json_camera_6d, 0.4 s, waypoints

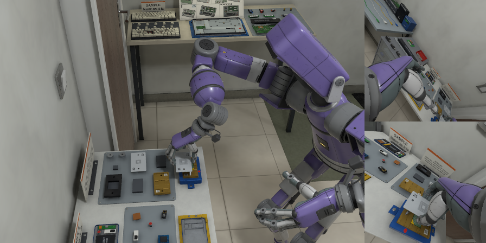R 0 140 1361, -1 78 62, -100 3 -5, 51, tips 14 10 124, 24 76 125, 6 76 125, -10 43 56. L 212 168 883, -65 -19 74, 62 -70 37, 96, tips 15 12 123, 21 -106 124, 4 -106 125, -13 -107 122. Base. Camera 1029, -1 -78 -63
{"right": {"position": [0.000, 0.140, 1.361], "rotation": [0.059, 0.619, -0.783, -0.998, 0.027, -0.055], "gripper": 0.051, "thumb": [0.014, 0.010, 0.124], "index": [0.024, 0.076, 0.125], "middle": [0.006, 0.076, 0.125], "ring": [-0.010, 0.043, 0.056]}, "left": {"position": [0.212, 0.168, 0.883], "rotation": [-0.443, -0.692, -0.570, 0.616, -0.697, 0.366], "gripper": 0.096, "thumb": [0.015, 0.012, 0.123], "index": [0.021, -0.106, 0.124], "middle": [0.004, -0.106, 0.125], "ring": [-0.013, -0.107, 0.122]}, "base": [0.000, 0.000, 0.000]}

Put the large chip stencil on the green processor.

{"right": {"position": [0.022, 0.141, 1.373], "rotation": [0.065, 0.626, -0.777, -0.998, 0.044, -0.048], "gripper": 0.036, "thumb": [0.016, 0.032, 0.122], "index": [0.023, 0.065, 0.124], "middle": [0.006, 0.065, 0.123], "ring": [-0.010, 0.042, 0.057]}, "left": {"position": [0.212, 0.169, 0.883], "rotation": [-0.443, -0.691, -0.570, 0.616, -0.697, 0.367], "gripper": 0.096, "thumb": [0.015, 0.012, 0.123], "index": [0.021, -0.106, 0.124], "middle": [0.004, -0.106, 0.125], "ring": [-0.013, -0.107, 0.122]}, "base": [0.000, 0.000, 0.000]}
